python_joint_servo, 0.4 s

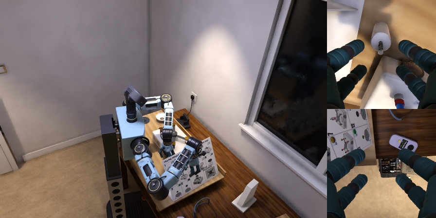R joints 111 90 -83 123 106 -113 115, 335 -371 404, 0 0 -100, 20 -98 0, 38, tips 19 -27 131, 19 28 131, -19 27 131, -19 -27 131. L joints 95 2 -99 112 -89 80 -125, 275 -78 233, 0 0 -100, -59 81 0, 40, tips 19 28 131, 19 -28 131, -19 -28 131, -19 28 131. Torso joints 759. Base. Camera -114 -1277 1607, 23 77 -60, 96 -27 3
right.servo_j([1.935, 1.576, -1.448, 2.155, 1.848, -1.974, 1.999])
right.gripper.move(0.038)
right.move_thumb(0.019, -0.027, 0.131)
right.move_index(0.019, 0.028, 0.131)
right.move_middle(-0.019, 0.027, 0.131)
right.move_ring(-0.019, -0.027, 0.131)
left.servo_j([1.655, 0.032, -1.725, 1.946, -1.550, 1.398, -2.176])
left.gripper.move(0.040)
left.move_thumb(0.019, 0.028, 0.131)
left.move_index(0.019, -0.028, 0.131)
left.move_middle(-0.019, -0.028, 0.131)
left.move_ring(-0.019, 0.028, 0.131)
torso.move(0.759)
base.move(0.000, 0.000, 0.000)

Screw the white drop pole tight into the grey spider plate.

right.gripper.move(0.039)
left.servo_j([1.578, 0.015, -1.836, 1.911, -1.662, 1.311, -2.165])
left.move_thumb(0.018, 0.028, 0.131)
left.move_index(0.019, -0.029, 0.131)
left.move_middle(-0.019, -0.027, 0.131)
